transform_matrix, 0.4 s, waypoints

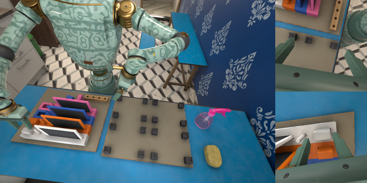R 589 -178 104, 21 4 -98, 9 -100 -3, 49. L 385 246 231, 0 -42 -91, -100 -1 0, 110. Base. Camera 774 354 724, -62 -1 -79, -10 99 7
right matrix: 0.974 0.088 0.210 0.589 0.080 -0.996 0.044 -0.178 0.213 -0.026 -0.977 0.104; gripper: 0.049
left matrix: 0.007 -1.000 0.003 0.385 -0.910 -0.007 -0.415 0.246 0.415 0.000 -0.910 0.231; gripper: 0.110
base: 0.000 0.000 0.000

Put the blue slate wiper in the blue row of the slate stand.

right matrix: 0.828 0.471 0.304 0.516 0.411 -0.879 0.244 -0.163 0.382 -0.077 -0.921 0.139; gripper: 0.035
left matrix: 0.007 -1.000 0.003 0.385 -0.910 -0.008 -0.414 0.246 0.414 0.000 -0.910 0.231
